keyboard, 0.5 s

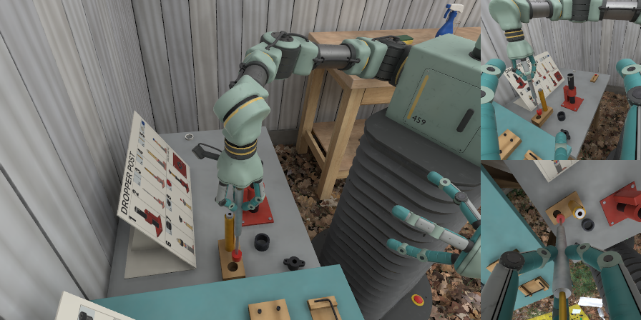R 9 516 449, 0 100 0, 79 0 62, 12, tips 0 -13 146, 13 7 145, -13 8 145. L 305 414 344, -67 7 74, 66 -39 64, 142, tips 0 82 147, 71 -41 147, -71 -41 147. Base. Camera 799, 2 66 75, 100 -3 0

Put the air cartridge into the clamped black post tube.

R> d55 r79 w63 x12
